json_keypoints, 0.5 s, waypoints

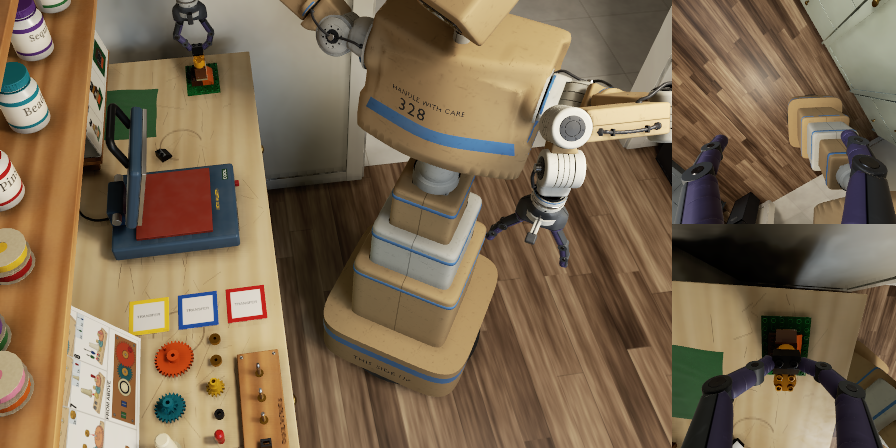R -48 -768 110, 0 0 -100, -59 81 0, 24, tips 0 -18 145, 0 23 145. L 351 280 272, 0 0 -100, 0 -100 0, 126, tips 0 75 146, 0 -74 147. Base. Camera 1201 251 1356, -55 -25 -80, -43 90 1
{"right": {"points": [-48.4, -767.9, 230.1, -35.3, -786.1, 110.2, -61.2, -750.2, 110.1], "thumb": [0.0, -18.1, 144.9], "index": [0.0, 22.8, 145.2]}, "left": {"points": [351.2, 279.9, 392.2, 351.0, 206.9, 272.2, 351.0, 353.0, 272.2], "thumb": [0.0, 74.6, 146.0], "index": [0.0, -74.0, 146.6]}, "base": [0.0, 0.0, 0.000]}

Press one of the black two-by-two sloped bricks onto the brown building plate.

{"right": {"points": [-47.6, -768.2, 229.1, -34.2, -785.9, 109.0, -60.4, -749.9, 109.1], "thumb": [0.0, -20.5, 144.9], "index": [0.0, 24.4, 145.1]}, "left": {"points": [350.9, 278.2, 392.6, 350.8, 205.3, 272.5, 350.8, 351.4, 272.7]}, "base": [0.1, 0.1, 0.000]}
